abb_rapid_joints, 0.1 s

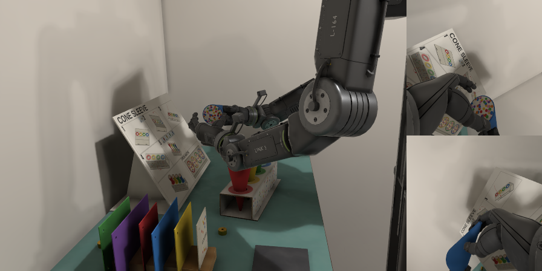R joints -7 27 -21 76 -16 50 137, 422 -143 236, 13 95 27, 99 -13 -3, 20, tips 13 23 105, 20 56 105, 5 55 105, -9 35 47, -18 35 43. L joints 1 15 -45 75 11 36 102, 419 -38 235, 18 -94 28, -98 -18 4, 66, tips 12 -1 105, 20 -79 106, 5 -80 105, -8 -34 55, -18 -33 49. Torso joints 945. Base. Camera 109 880 440, 33 -91 -26, -94 -33 -5
T_ROB_R: MoveAbsJ [-6.9,26.7,-21.2,75.7,-16.0,50.2,137.0], vmax, fine, tool0;
T_ROB_R: g_MoveTo 20.0;
T_ROB_R: Set_thumb [13.2,22.9,104.5];
T_ROB_R: Set_index [19.9,55.5,105.3];
T_ROB_R: Set_middle [5.5,55.5,105.1];
T_ROB_R: Set_ring [-8.8,35.1,47.0];
T_ROB_R: Set_little [-18.3,35.0,42.6];
T_ROB_L: MoveAbsJ [0.7,14.6,-44.8,75.4,11.2,35.8,102.4], vmax, fine, tool0;
T_ROB_L: g_MoveTo 66.3;
T_ROB_L: Set_thumb [12.4,-0.6,105.1];
T_ROB_L: Set_index [19.7,-79.3,105.8];
T_ROB_L: Set_middle [5.1,-79.7,105.3];
T_ROB_L: Set_ring [-8.5,-33.7,55.0];
T_ROB_L: Set_little [-18.2,-32.7,49.5];
Set_torso [945.0];
Set_base [0.0,0.0,0.0];

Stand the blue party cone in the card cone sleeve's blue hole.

T_ROB_R: g_MoveTo 5.3;
T_ROB_R: Set_thumb [13.5,34.0,101.9];
T_ROB_R: Set_index [19.1,49.8,103.7];
T_ROB_R: Set_middle [5.2,50.8,102.8];
T_ROB_R: Set_ring [-9.0,35.3,46.8];
T_ROB_R: Set_little [-17.8,34.3,43.1];
T_ROB_L: MoveAbsJ [-1.0,9.6,-43.0,73.8,11.4,35.6,98.0], vmax, fine, tool0;
T_ROB_L: g_MoveTo 64.7;
T_ROB_L: Set_thumb [12.4,0.4,105.1];
T_ROB_L: Set_index [19.7,-79.3,104.8];
T_ROB_L: Set_middle [5.2,-77.6,105.3];
T_ROB_L: Set_ring [-8.5,-33.7,56.0];
T_ROB_L: Set_little [-18.0,-32.9,49.3];
Set_base [0.1,0.0,0.0];
